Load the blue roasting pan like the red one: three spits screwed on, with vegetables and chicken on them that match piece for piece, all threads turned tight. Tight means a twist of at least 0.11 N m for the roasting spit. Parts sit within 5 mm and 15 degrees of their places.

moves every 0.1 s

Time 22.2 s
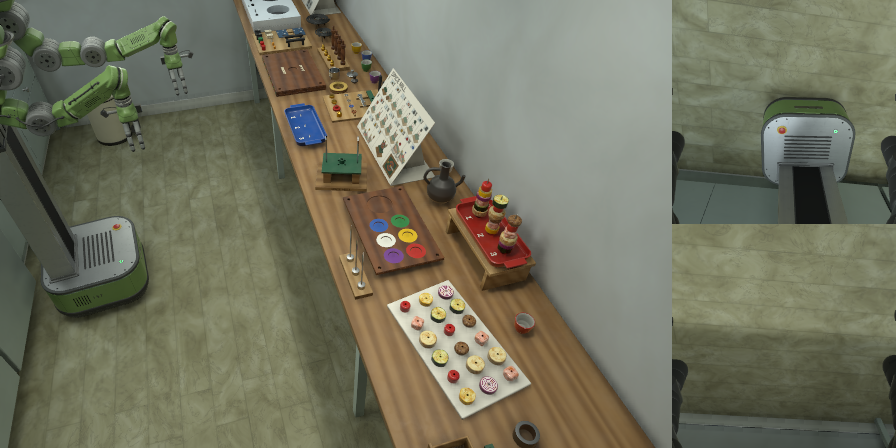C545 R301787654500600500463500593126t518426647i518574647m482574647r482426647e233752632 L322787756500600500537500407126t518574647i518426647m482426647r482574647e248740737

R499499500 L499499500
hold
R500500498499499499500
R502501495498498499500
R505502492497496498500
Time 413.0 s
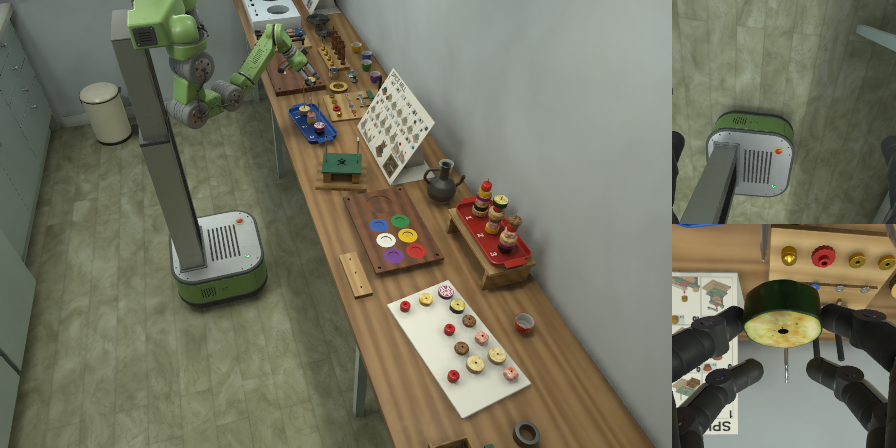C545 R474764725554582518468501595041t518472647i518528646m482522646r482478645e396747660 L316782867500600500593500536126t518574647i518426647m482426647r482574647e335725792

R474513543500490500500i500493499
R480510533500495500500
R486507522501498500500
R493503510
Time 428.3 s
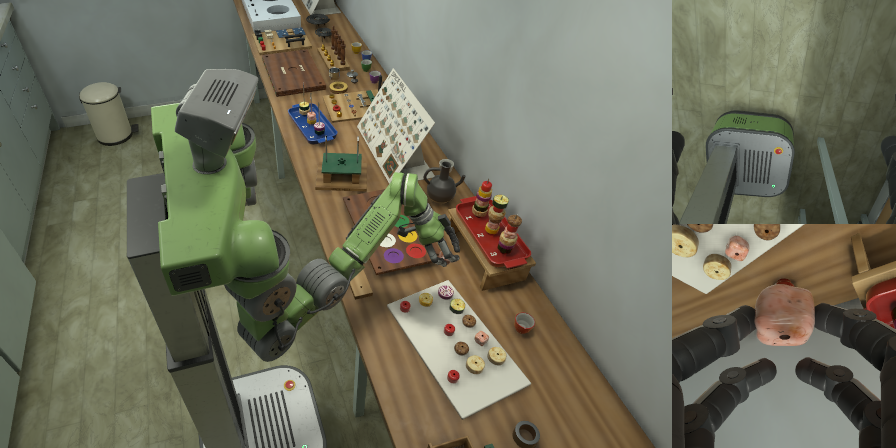C545 R573753471556582487521501598030t518478647i518524647m482515645r482487645e488738431 L396782632500600500593500537126t518574647i518426647m482426647r482574647e415724557

R485484517500493500500
R492492508
hold
R499500499
hold
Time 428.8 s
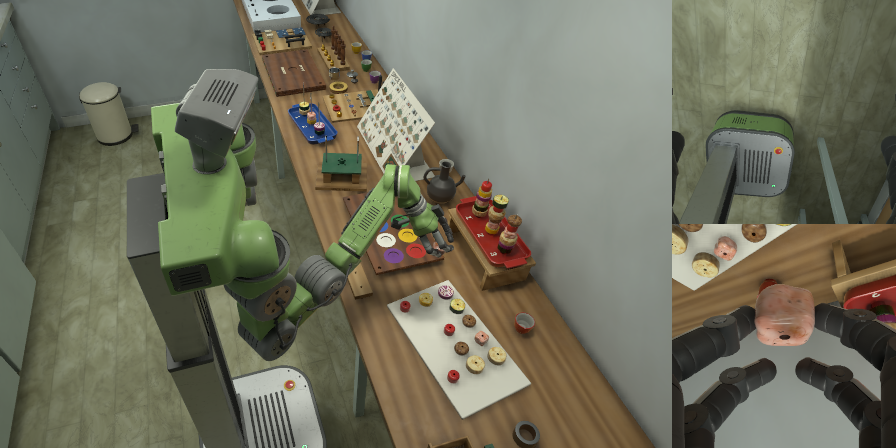C545 R570750474557582490517501599030t518478647i518524647m482515645r482487645e487736433 L396782632500600500593500537126t518574647i518426647m482426647r482574647e415724557

hold
B500502500
B500505500
B500508500
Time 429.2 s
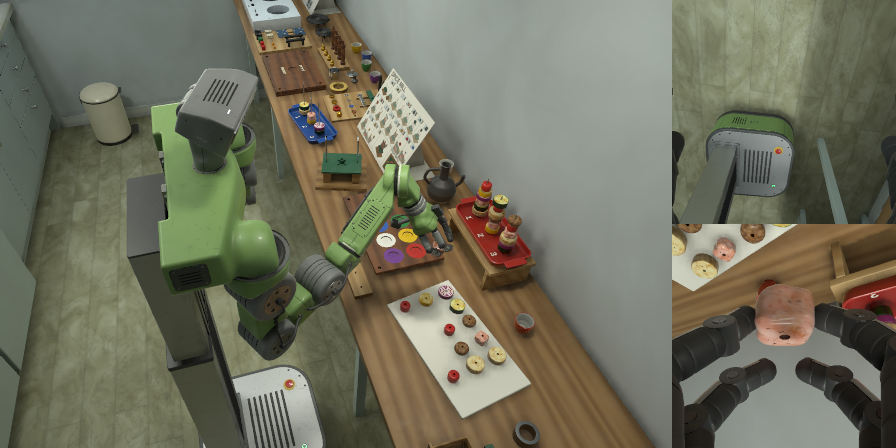C545 R570750475556582490517501599030t518478647i518524647m482515645r482487645e487736434 L395781633500600500593500537126t518574647i518426647m482426647r482574647e415724558

B499511500
R499499500 B499514500
B499517500
B499520500
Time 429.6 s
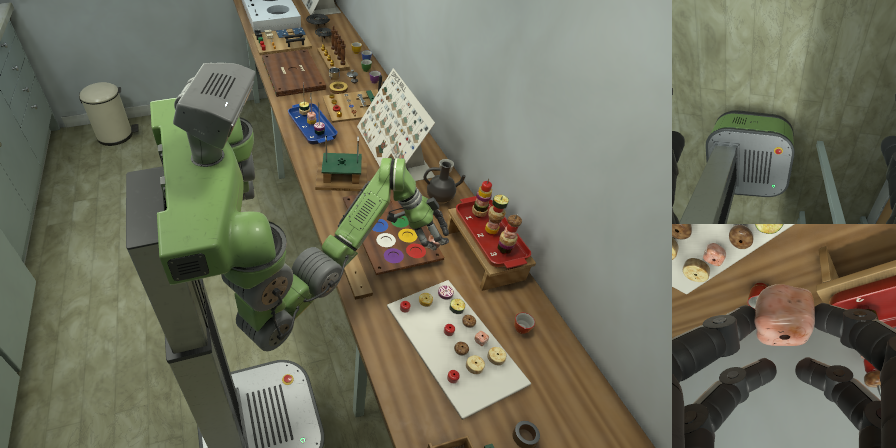C545 R567750482557582490517501599030t518478647i518524647m482515645r482487645e485736439 L393782640500600500593500537126t518574647i518426647m482426647r482574647e413724564

B499524500
B499527500
B499529500
B499532500
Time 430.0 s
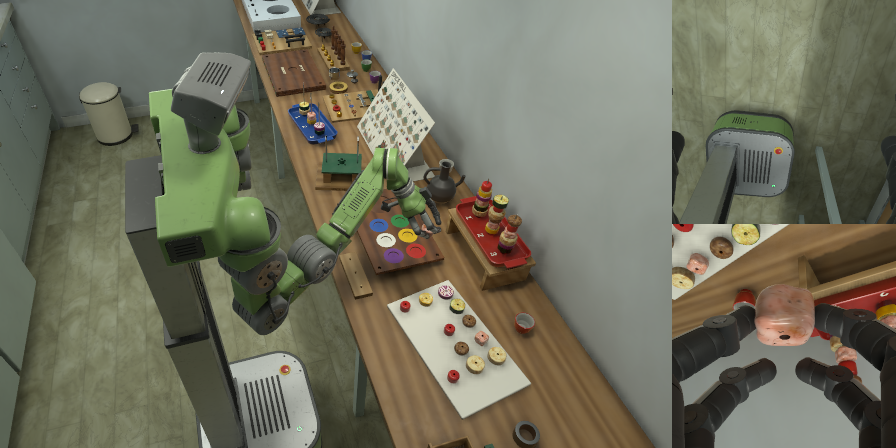C545 R564750493556582490517501599030t518478647i518524647m482515645r482487645e481736450 L390782651500600500593500537126t518574647i518426647m482426647r482574647e409724575

B498535499
B498538499
B498540500
B498542500
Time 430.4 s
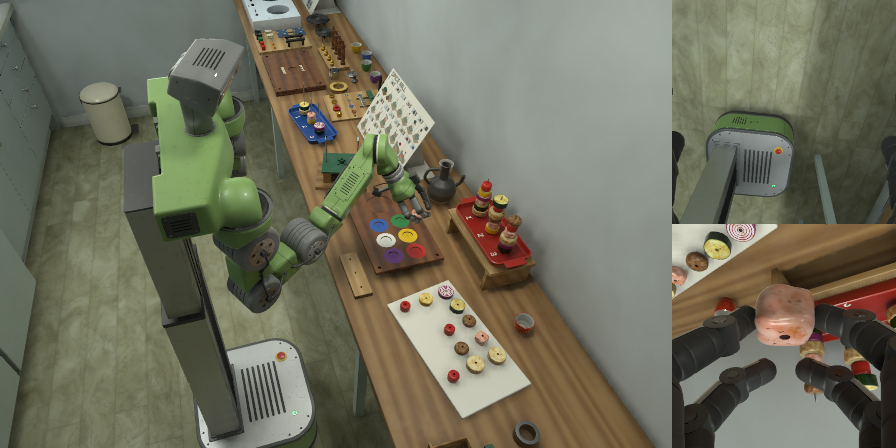C545 R558750509557582490517501599030t518478647i518524647m482515645r482487645e476736465 L384782667500600500593500537126t518574647i518426647m482426647r482574647e404724590

B498544500
B498547500
B498549500
B498550500
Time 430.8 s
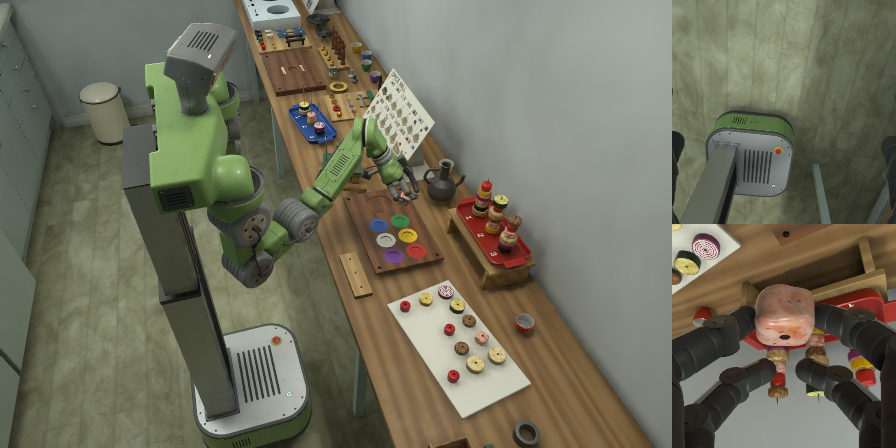C545 R552750528556582490517501598030t518478647i518524647m482515645r482487645e470736484 L378782686500600500593500537126t518574647i518426647m482426647r482574647e398724609

B497552500
B497554499
B497556499
B498557500
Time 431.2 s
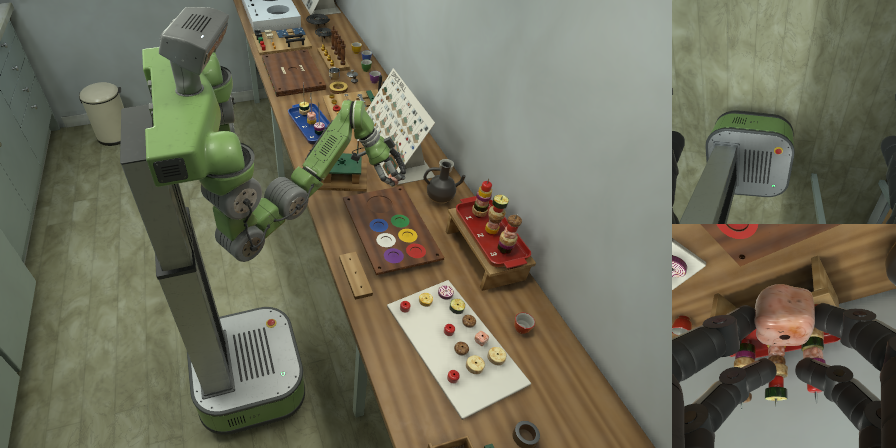C545 R544750550556582489517501598030t518478647i518524647m482515645r482487645e462736506 L370782709500600500593500536126t518574647i518426647m482426647r482574647e390724631

B498557500
B497558500
B497560500
B497561500
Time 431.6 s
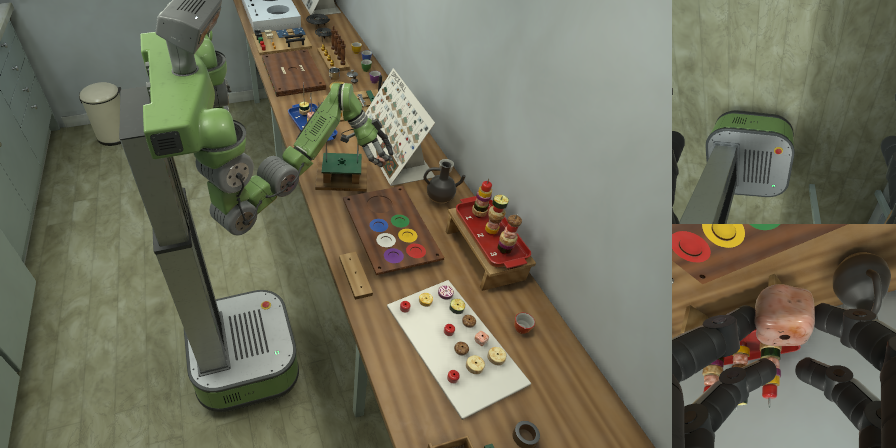C545 R536750575556582489517501598030t518478647i518524647m482515645r482487645e454736531 L363781733500600500593500536126t518574647i518426647m482426647r482574647e382724655

B497560499
B497561499
B498561500
B498560500
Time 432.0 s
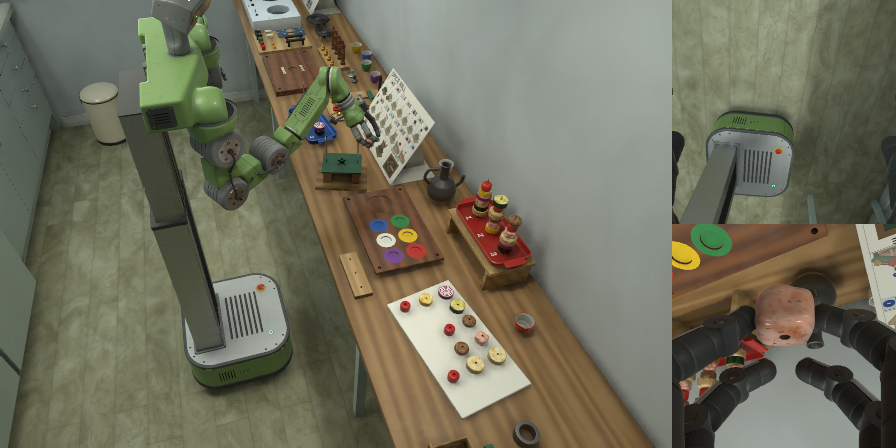C545 R528750600557582489517501598030t518478647i518524647m482515645r482487645e446736556 L354782759500600500593500536126t518574647i518426647m482426647r482574647e374724681

B497560500
B497561500
B497560500
B497558499
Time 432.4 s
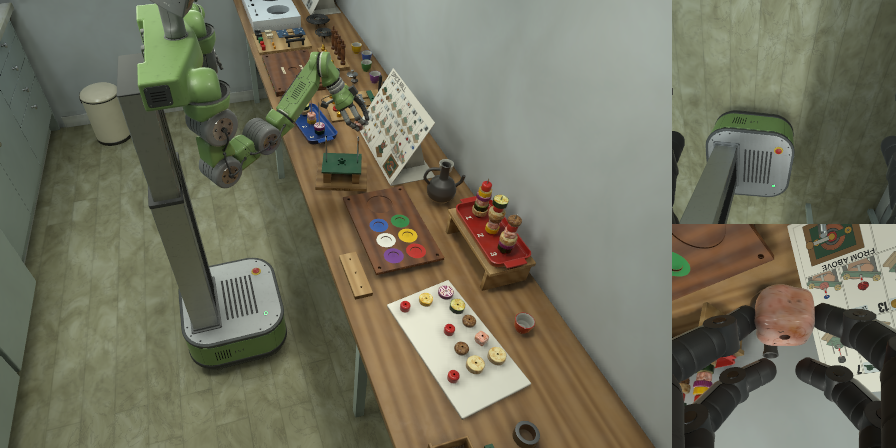C545 R519750625556582489518501598030t518478647i518524647m482515645r482487645e437736581 L346782784500600500593500536126t518574647i518426647m482426647r482574647e366724706

B497557499
B498557500
B498556500
B497554500
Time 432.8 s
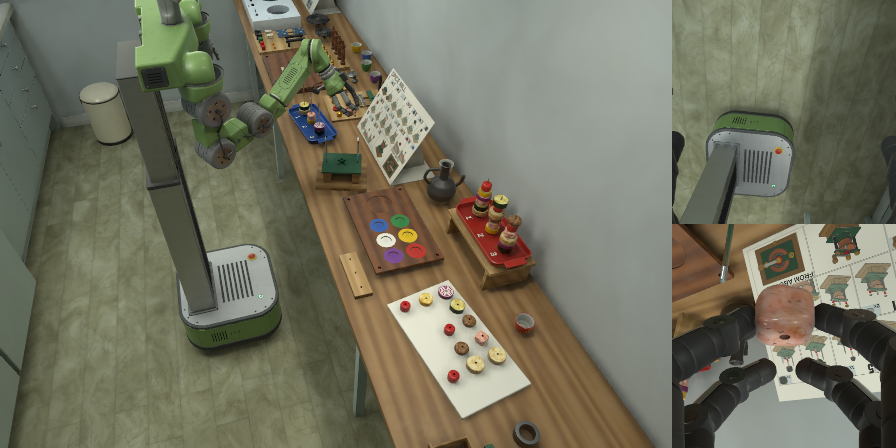C545 R512750648556582489518501598030t518478647i518524647m482515645r482487645e430736604 L339782807500600500593500536126t518574647i518426647m482426647r482574647e358724729

B497552500
B498551500
B498549500
B498547499
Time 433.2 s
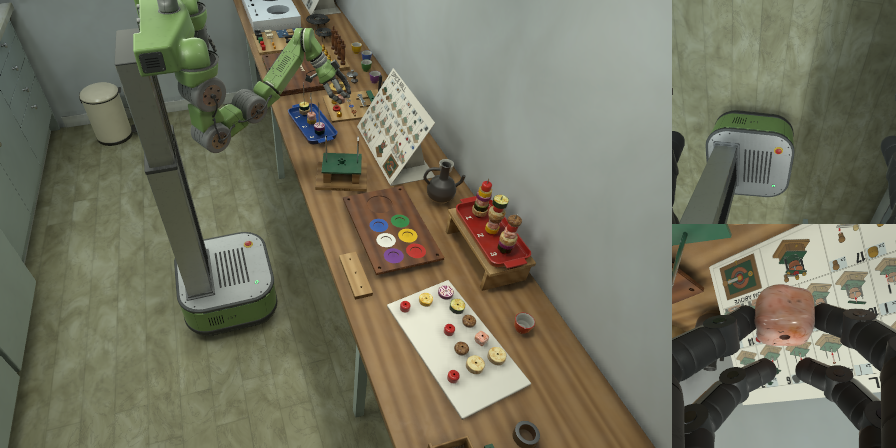C545 R506750666556582489518501598030t518478647i518524647m482515645r482487645e422736625 L333782826500600500593500536126t518574647i518426647m482426647r482574647e351724750

B498545499
B498543500
B498540500
B498537500
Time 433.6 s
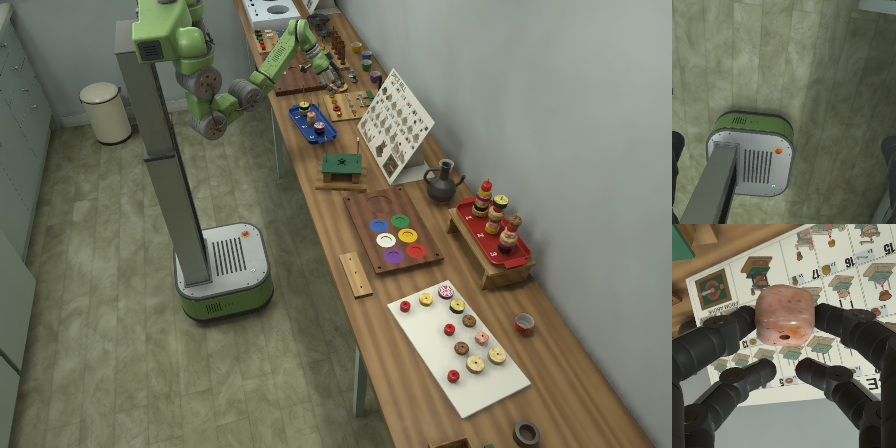C545 R499750686556582489518501598030t518478647i518524647m482515645r482487645e417736643 L326782846500600500593500536126t518574647i518426647m482426647r482574647e346724768

B498535500
B498533500
B499530500
B499526500
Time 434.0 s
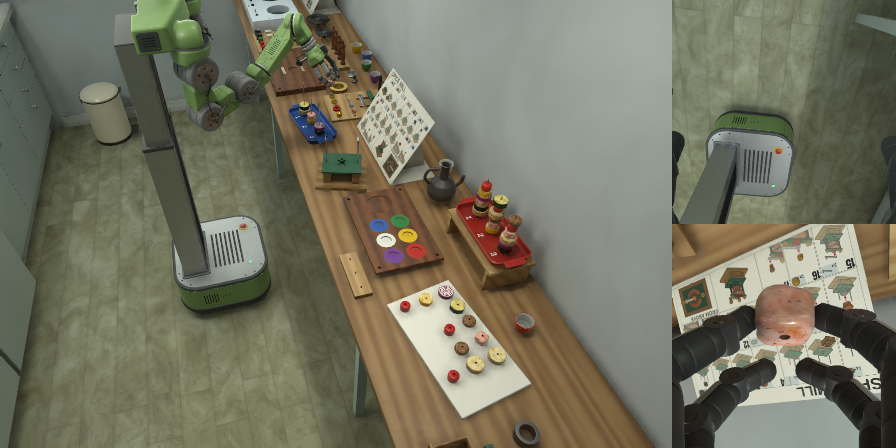C545 R495750699556582489518501598030t518478647i518524647m482515645r482487645e412736657 L322782859500600500593500536126t518574647i518426647m482426647r482574647e341724782

B499523500
B499521500
B499518500
B499515500
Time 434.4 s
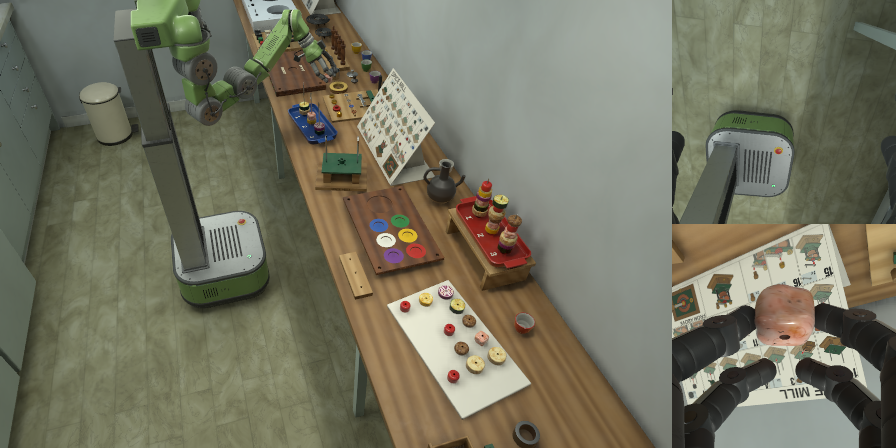C545 R493750707556582489518501598030t518478647i518524647m482515645r482487645e409736666 L320782866500600500593500536126t518574647i518426647m482426647r482574647e338724791

B500511500
B500508500
B500505500
hold
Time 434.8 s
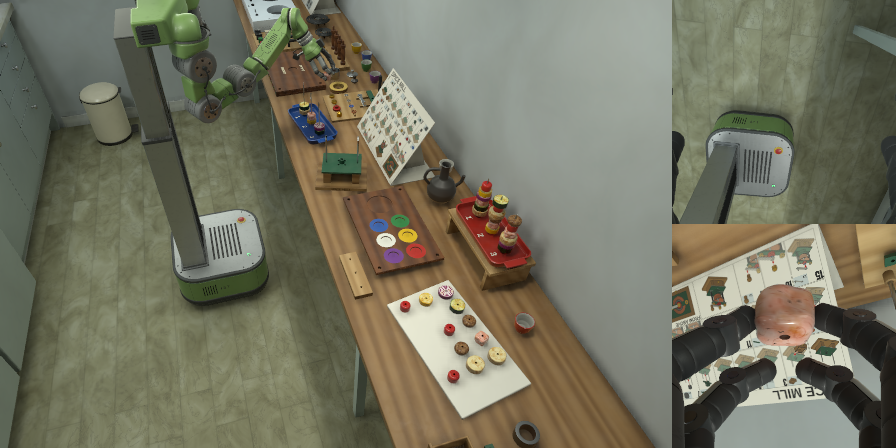C545 R491750710556582489518501598030t518478647i518524647m482515645r482487645e408736669 L318782870500600500593500536126t518574647i518426647m482426647r482574647e337724794

hold
R498500499500499500500
R493503505500494500500e497508500 Le500499502
R487508513500487500500e494517499 Le500498502
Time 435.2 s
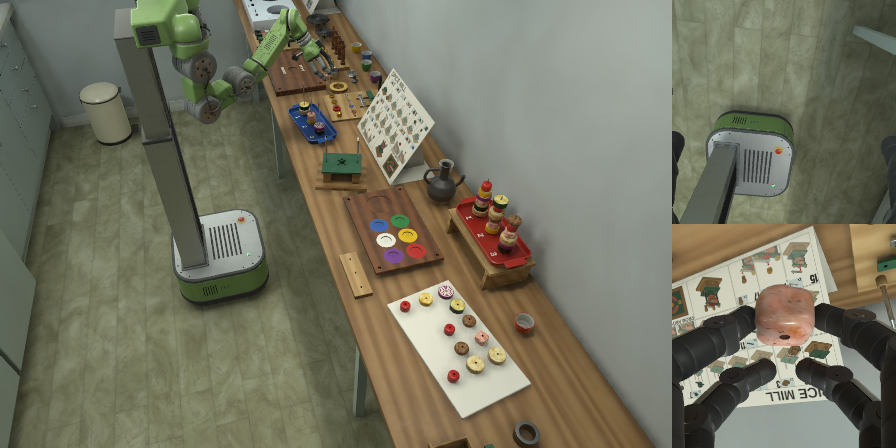C545 R491750711557582491514501599030t518478647i518524647m482515645r482487645e407737669 L319782869500600500593500536126t518574647i518426647m482426647r482574647e337724794

R479515523500478500500e490527497 Le500499500
R473519529500471500500e486527494 Le500499501
R470523532500468500500
R469522533501468500500
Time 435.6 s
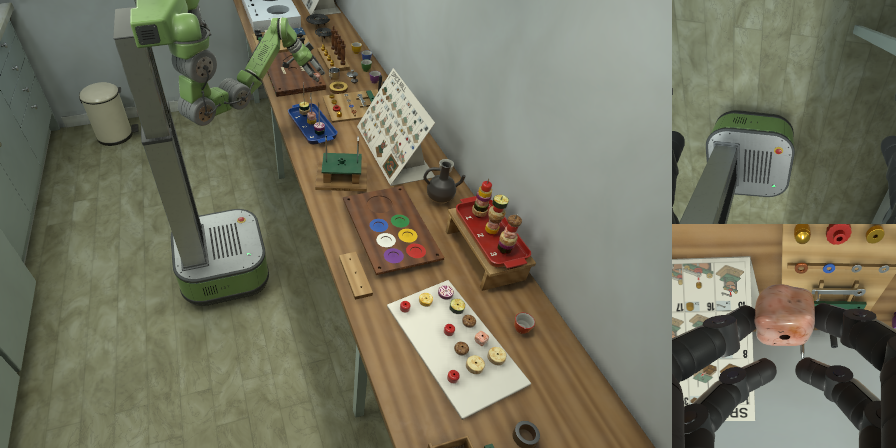C545 R479760726555582517469501595030t518478647i518524647m482515645r482487645e402748667 L318782870500600500593500536126t518574647i518426647m482426647r482574647e337723794

R468522534501473501500
R468519533500480501500
R474514527500489500500
R482508519501496500500
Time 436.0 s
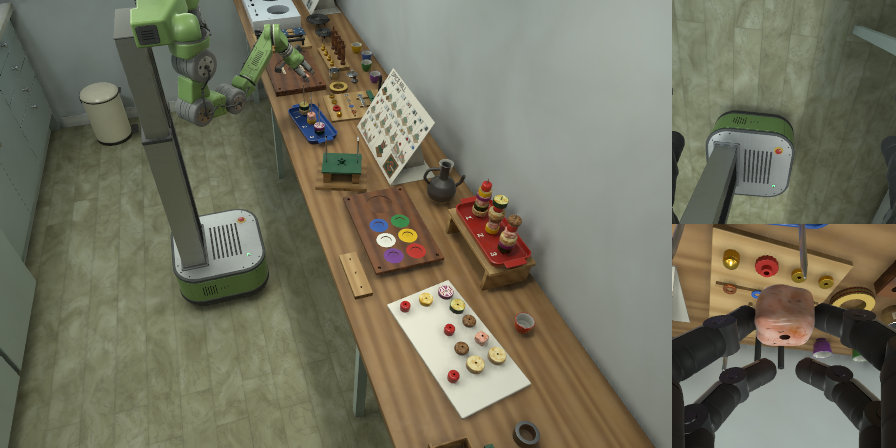C545 R467767740549582530447501585030t518478647i518524647m482515645r482487645e397753666 L319782870500600500593500536126t518574647i518426647m482426647r482574647e337723794

R491503509
hold
hold
hold
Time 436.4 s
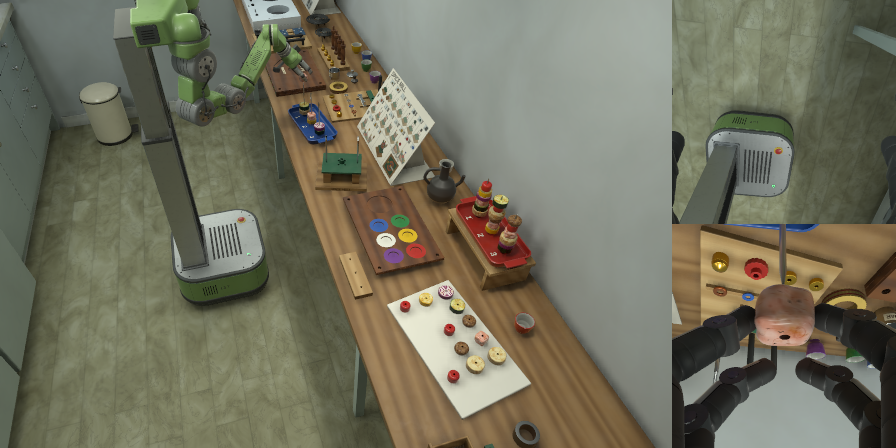C545 R465768742549582530446501584030t518478647i518524647m482515645r482487645e396753666 L319782869500600500593500536126t518574647i518426647m482426647r482574647e337723794

hold
hold
R499499499
hold
hold
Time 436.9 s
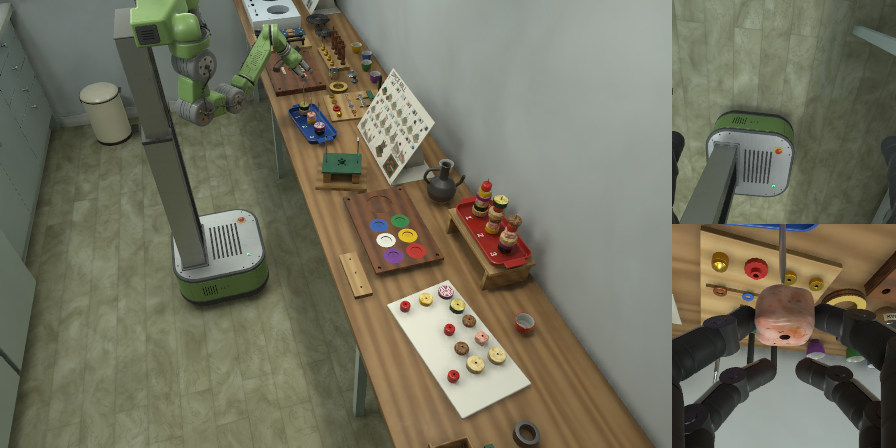C545 R465768742549582530446500584030t518478647i518524647m482515645r482487645e396753667 L318782870500600500593500536126t518574647i518426647m482426647r482574647e337723794

R499503498e498497497
R498508498e497499496
R498511498e498504497 Le500498501
R499513498
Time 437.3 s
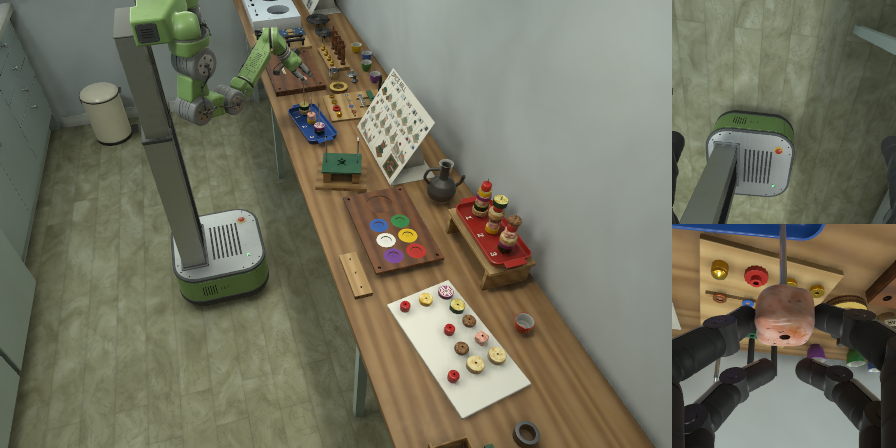C545 R465771741549582530446500584030t518478647i518524647m482515645r482487645e395754665 L318782869500600500593500536126t518574647i518426647m482426647r482574647e337723794

R500514499
R499520499
R499530499
R499537498
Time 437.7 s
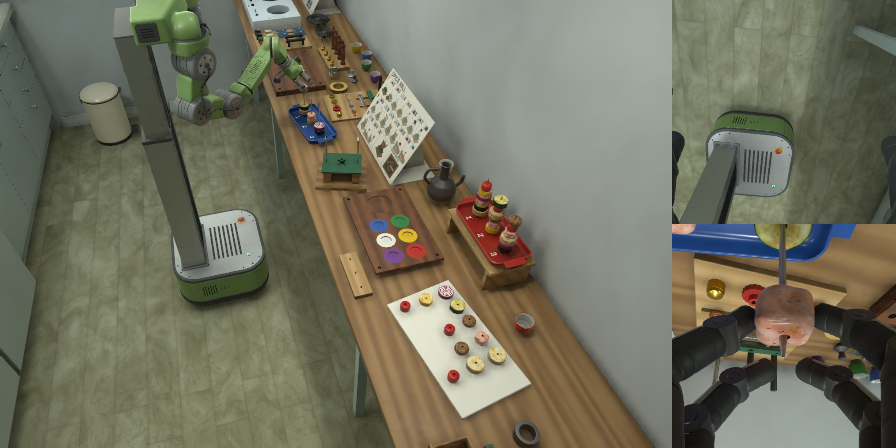C545 R465783742549582530447501585030t518478647i518523647m482515645r482487645e394757663 L319782870500600500593500536126t518574647i518426647m482426647r482574647e337722794

R499539498
R499535499
R499526499
R499516499t500505498i500494499
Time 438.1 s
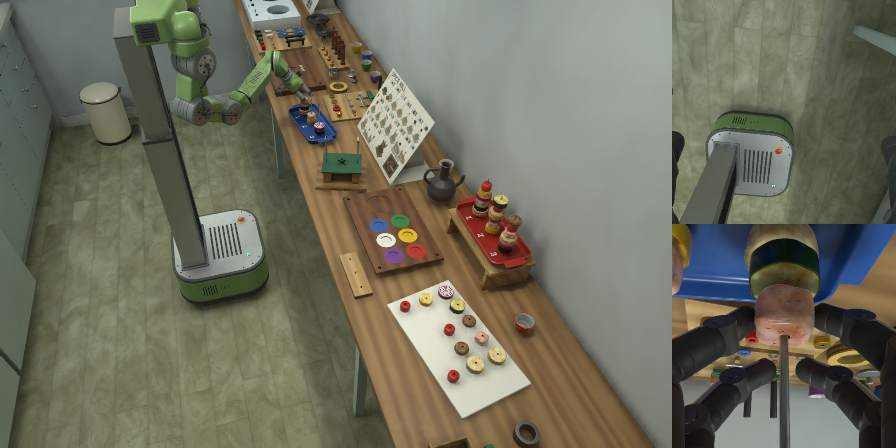C545 R465796742549582530447501584030t518478647i518523647m482515645r482487645e392762661 L319782870500600500593500536126t518574647i518426647m482426647r482574647e337722794

R499508498t500502500i500498500
Rt500499500i500501500m500501500r500499500
Rt500499500m500502500r500498500
Rt500498500i500502500m500503500r500497500
Rt500498500i500502500m500503500r500497500
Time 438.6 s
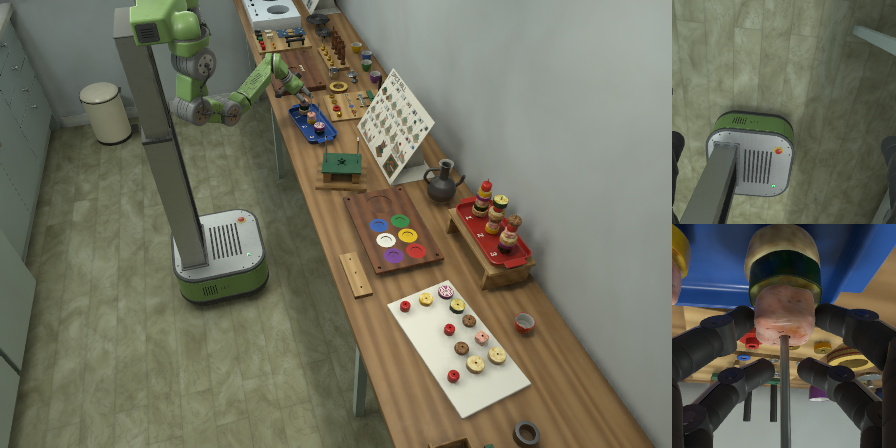C545 R465798741549582530446500584034t518476647i518526648m482516645r482485645e392763660 L318782870500600500593500536126t518574647i518426647m482426647r482574647e337722794

Rt500495500i500505500m500507501r500492501
Ri500505499m500510501r500488501
Rt500497499i500502499m500509501
Rm500506501r500493501
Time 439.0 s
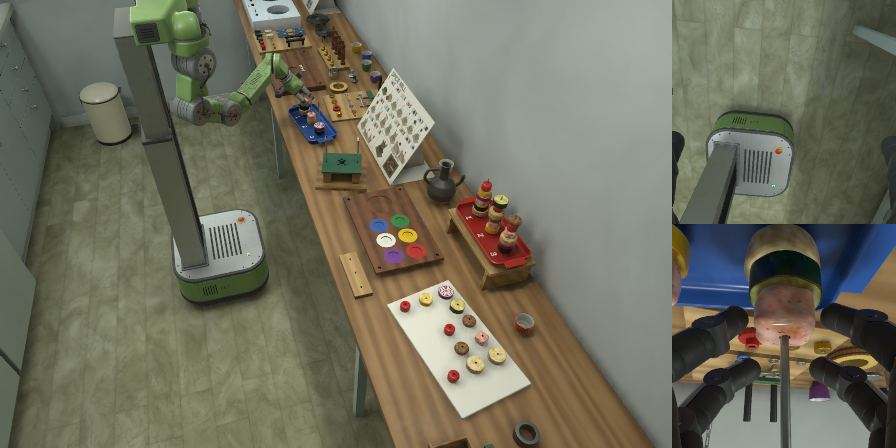C545 R465798741549582530446500584043t518471647i518530647m482525646r482475646e392763660 L318782870500600500593500536126t518574647i518426647m482426647r482574647e337722794

Ri500499500
hold
Rm500501500r500499500
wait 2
R489494492
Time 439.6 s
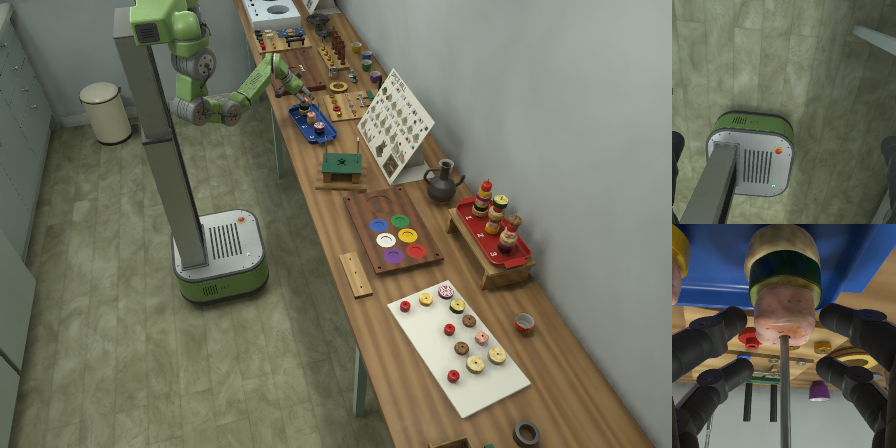C545 R465797741549582530447500584042t518471646i518529647m482529646r482471646e392763660 L319782870500600500593500536126t518574647i518426647m482426647r482574647e337722794

R478487484t500497500i500503500m500503500r500497500
R471479472500501500500t500491500i500508500m500509500r500491500
R471472461500503500500t500492500i500508500
R492469451500507500500
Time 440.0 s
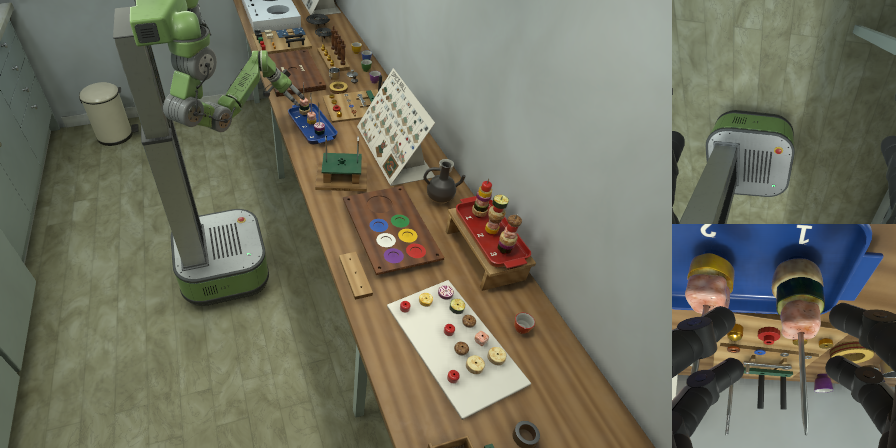C545 R453788728550582529449500586057t518463646i518536647m482536646r482464647e384763650 L318782869500600500593500536126t518574647i518426647m482426647r482574647e337722794

R517468446499510500500
R532468447499512501500
R537468450499512501500
R542468454499512500500
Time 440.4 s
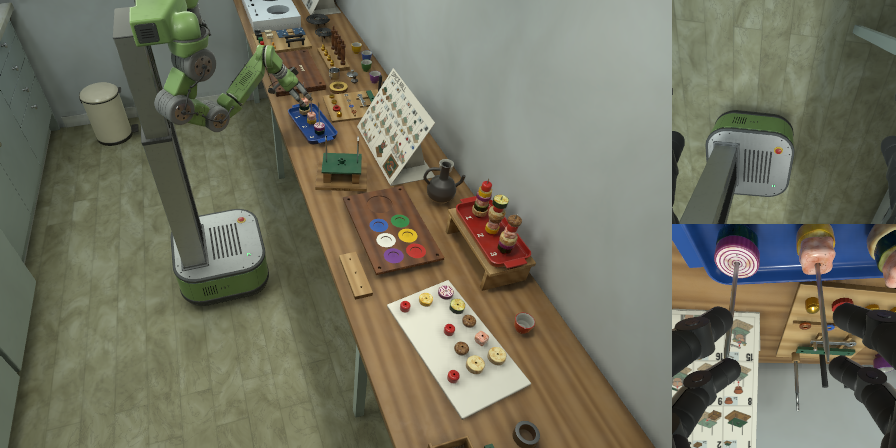C545 R467774706553582520464500593059t518463646i518537647m482537646r482463646e383759645 L318782869500600500593500536126t518574647i518426647m482426647r482574647e337722794

R547468457500512499500
R551469461500512499500e531488515
R554470465499512500500e541490517
R555470469499511500500e543485516
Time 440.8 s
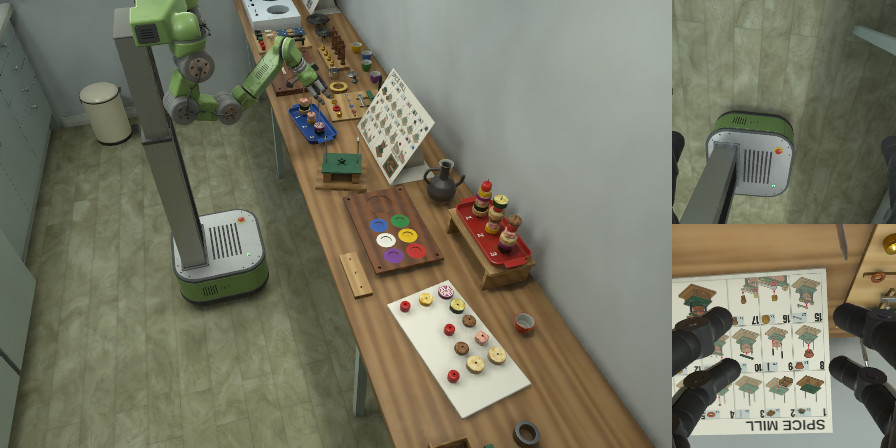C545 R489761690556582511480500598059t518462646i518537647m482537646r482463646e396754651 L318782869500600500593500536126t518574647i518426647m482426647r482574647e337723794

R552472473500510499500e542482512
R540479479500508499500
R527486485500505499500
R513491492500503499500
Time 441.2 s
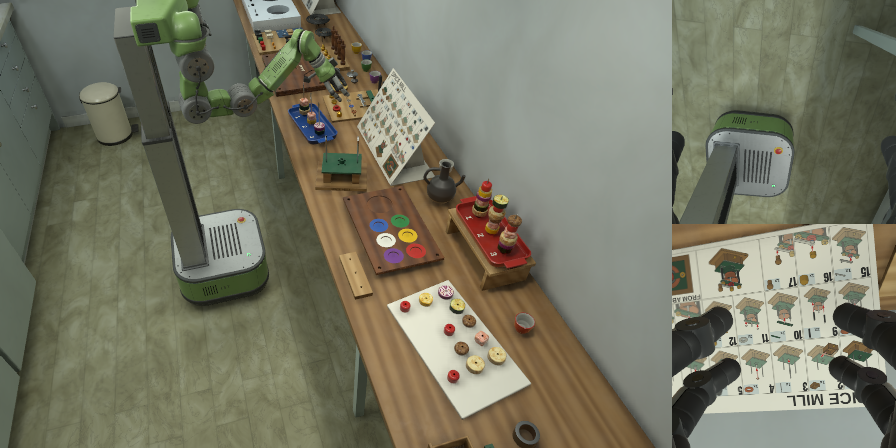C545 R505754682556582506490500599059t518462646i518537647m482537646r482463646e410747654 L319782870500600500593500536126t518574647i518426647m482426647r482574647e337722794

hold
hold
hold
R500500499
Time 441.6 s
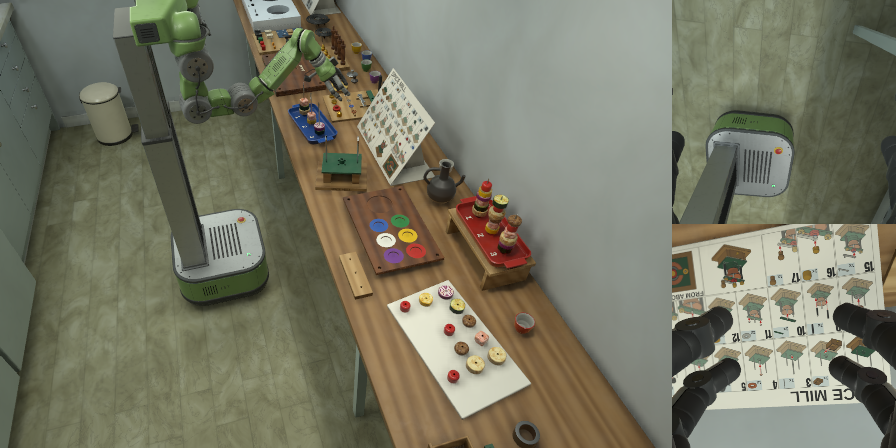C545 R505753682557582505491500600059t518462646i518537647m482537646r482463646e411747654 L318782870500600500593500536126t518574647i518426647m482426647r482574647e337722794

hold
R500500498
R500500498
hold
hold
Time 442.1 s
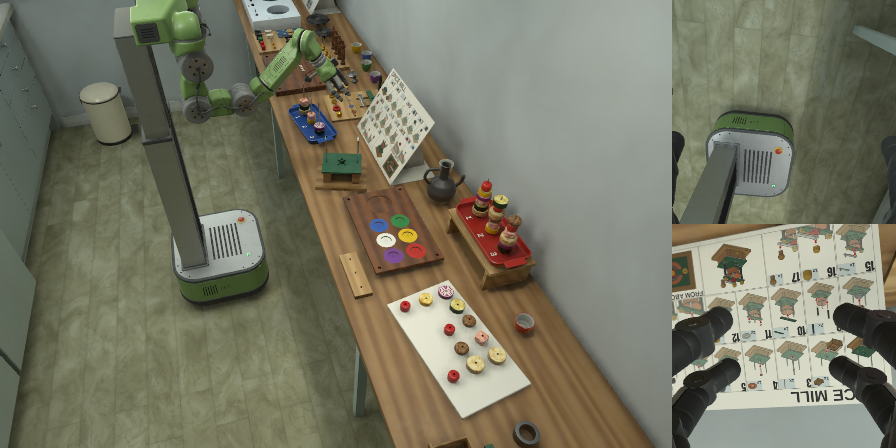C545 R505754682557582505491500600059t518462646i518537647m482537646r482463646e411747654 L319782870500600500593500536126t518574647i518426647m482426647r482574647e337722794

hold
B500497500
B500492500
B501486500
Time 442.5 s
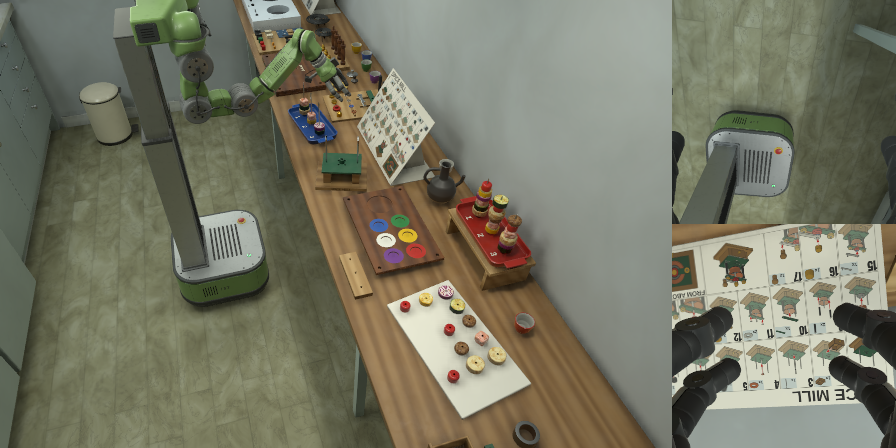C545 R505753680557582505491501600059t518462646i518537647m482537646r482463646e412747653 L319782868500600500593500536126t518574647i518426647m482426647r482574647e337722793

B501480500
B502474500
B502468500
R500500498 B502463501
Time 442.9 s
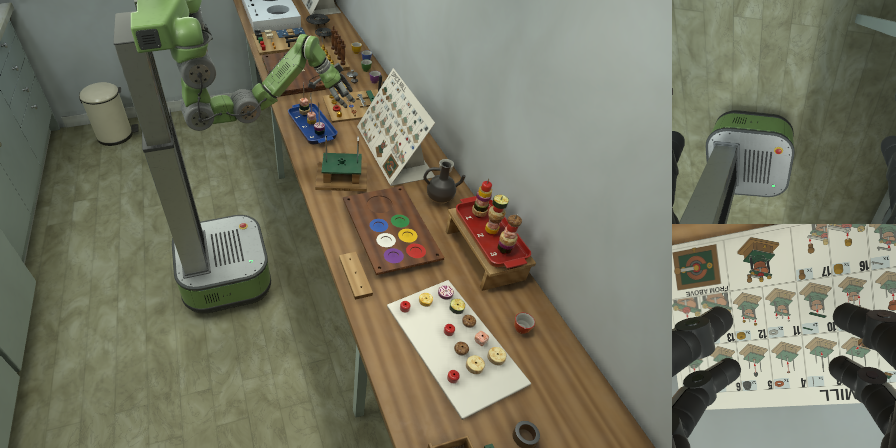C545 R509754670557582505491500600059t518462646i518537647m482537646r482463646e415747642 L322782858500600500593500536126t518574647i518426647m482426647r482574647e341722782

B502459501
B503454500
B503449500
B503445501
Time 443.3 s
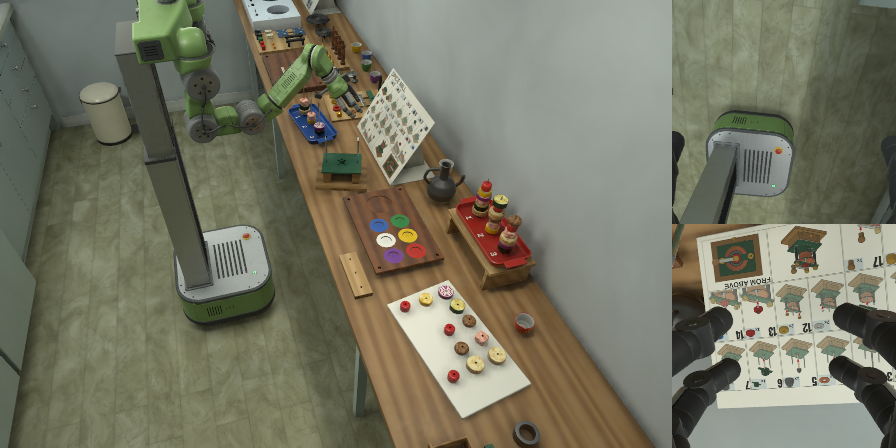C545 R516754649557582505490501600059t518462646i518537647m482537646r482463646e422747624 L329782837500600500593500536126t518574647i518426647m482426647r482574647e347722764

B503441501
B503437500
B503435500
B504433501
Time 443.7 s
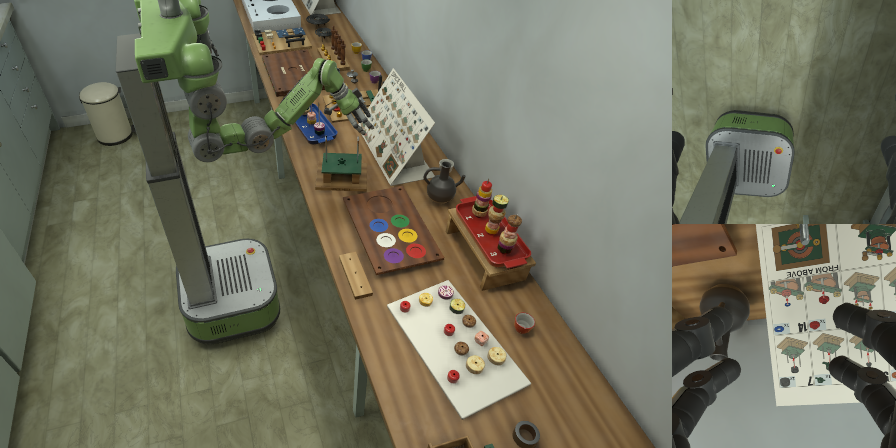C545 R525754623557582505490500600059t518462646i518537647m482537646r482463646e430747598 L338782810500600500593500536126t518574647i518426647m482426647r482574647e356722738

B504430501
B504428501
B504427501
B504427501
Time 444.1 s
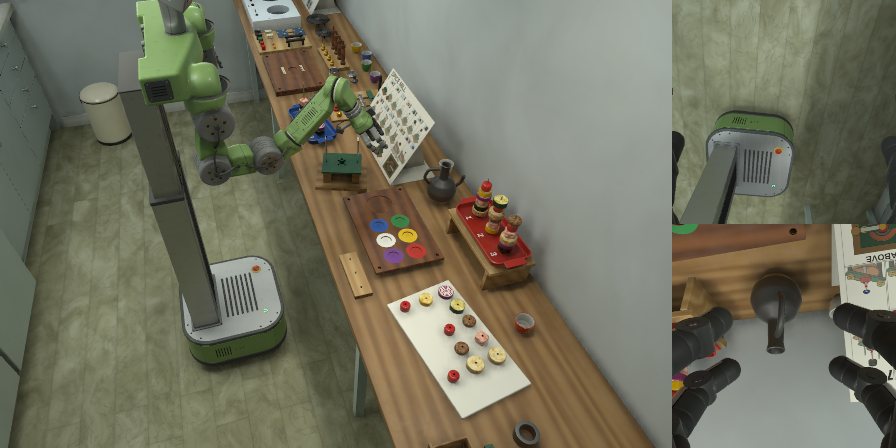C545 R535754594557582505490500599059t518462646i518537647m482537646r482463646e441747569 L348782780500600500593500537126t518574647i518426647m482426647r482574647e365722709

B504426500
B504427500
B504428501
B504428501
